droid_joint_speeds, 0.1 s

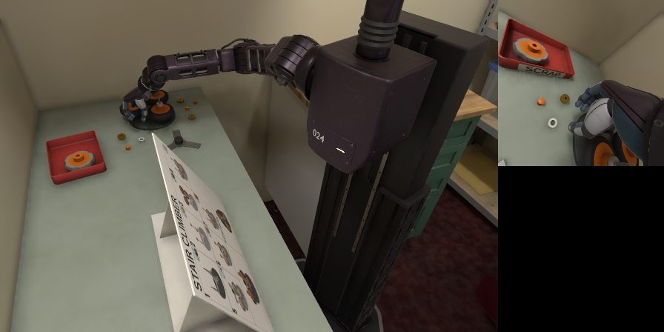R joints -42 61 44 88 47 -57 38, 299 -636 88, 0 -1 -100, 61 -79 0, 27, tips 12 19 104, 20 59 105, 5 59 105, -8 33 55, -18 33 50. Torso joints 707. Base. Camera 629 372 746, -47 -60 -65, -80 61 2

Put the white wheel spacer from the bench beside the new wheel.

[0.21, -0.12, -0.41, -0.11, -0.21, 0.24, 0.12, 0.66, 0.000, 0.000, 0.000, 0.000, 0.000, 0.000, 0.000, 0.000, 0.000, 0.000, 0.000, 0.000, 0.000, 0.000, 0.000, -0.001, 0.000, 0.000, 0.00]
